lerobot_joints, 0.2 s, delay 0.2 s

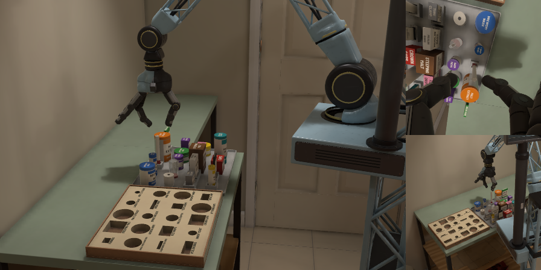R joints -1 28 10 109 -6 43 -9, 668 93 191, -1 0 -100, 92 39 -1, 43, tips 0 -41 176, 30 122 160, 0 26 178, -30 122 160. Torso joints 517. Camera -118 1474 717, 38 -86 -34, -91 -40 -1
{"j1.pos": -0.7, "j2.pos": 28.2, "j3.pos": 9.9, "j4.pos": 109.3, "j5.pos": -6.4, "j6.pos": 43.3, "j7.pos": -8.8, "grip.pos": 28, "thumb_x.pos": 0.0, "thumb_y.pos": -40.7, "thumb_z.pos": 176.0, "index_x.pos": 30.3, "index_y.pos": 121.9, "index_z.pos": 159.6, "middle_x.pos": 0.0, "middle_y.pos": 25.6, "middle_z.pos": 178.1, "ring_x.pos": -30.3, "ring_y.pos": 121.9, "ring_z.pos": 159.6, "t1.pos": 516.5}

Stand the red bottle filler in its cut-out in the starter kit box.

{"j1.pos": -0.3, "j2.pos": 30.2, "j3.pos": 7.5, "j4.pos": 108.3, "j5.pos": -5.3, "j6.pos": 42.1, "j7.pos": -4.3, "grip.pos": 17, "thumb_x.pos": 0.0, "thumb_y.pos": -31.0, "thumb_z.pos": 175.0, "index_x.pos": 30.3, "index_y.pos": 124.4, "index_z.pos": 157.0, "middle_x.pos": 0.0, "middle_y.pos": 17.7, "middle_z.pos": 176.1, "ring_x.pos": -30.3, "ring_y.pos": 124.4, "ring_z.pos": 157.0, "t1.pos": 516.5}
